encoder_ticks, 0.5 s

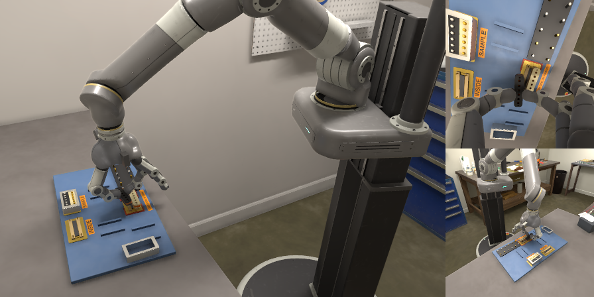R joints -34 52 -32 90 15 60 125, 636 117 939, -6 -3 -100, -87 -50 7, 10, tips 0 -19 158, 30 101 173, 0 14 160, -30 100 174. Torso joints 855. Base. Camera 514 966 1566, -13 -85 -51, -99 12 4
1660,2638,1685,3073,2216,2728,3471,10,0,-19,158,30,101,173,0,14,160,-30,100,174,855,0,0,2048

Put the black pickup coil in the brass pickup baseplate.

1660,2652,1659,3091,2265,2722,3560,0,0,-16,156,30,101,173,0,8,158,-30,101,174,855,0,0,2048
